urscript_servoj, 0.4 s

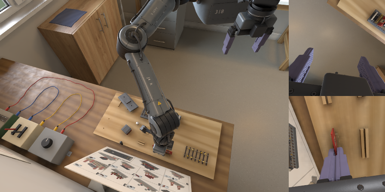R joints 84 39 -113 68 -63 5 53, 561 -348 849, 0 0 -100, -93 38 0, 4. L joints 141 4 -104 113 -57 42 -154, 316 -55 1201, 0 0 -100, 0 -100 0, 94. Torso joints 618. Base. Camera 773 -367 1611, -56 -7 -83, 1 100 -9
servoj([1.4633, 0.6830, -1.9666, 1.1873, -1.1047, 0.0921, 0.9292]) # right
rq_move(243) # right
servoj([2.4581, 0.0637, -1.8097, 1.9766, -1.0036, 0.7358, -2.6890]) # left
rq_move(0) # left
set_torso([0.618])
set_base([0.000, 0.000, 0.0000])

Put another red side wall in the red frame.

servoj([1.4733, 0.6892, -1.9633, 1.1983, -1.1149, 0.0914, 0.9318]) # right
rq_move(255) # right
set_base([0.000, 0.000, 0.0002])
